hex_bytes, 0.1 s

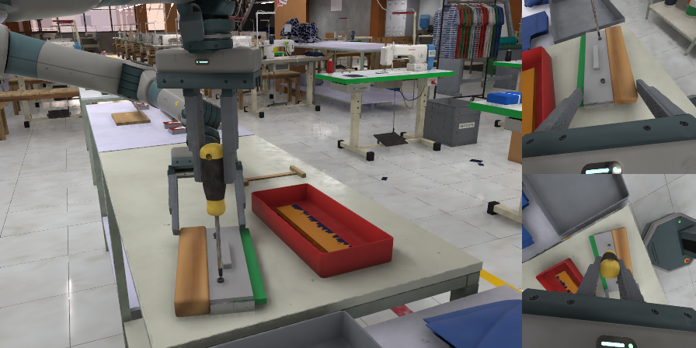R -68 195 605, 0 100 0, -97 0 23, 31. L -104 352 780, 11 64 -76, -99 0 -14, 111. Base. Camera 389, -1 31 95, 100 2 0

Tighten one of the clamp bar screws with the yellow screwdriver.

80280B801801800552FFF8008008008008008002A6800800800
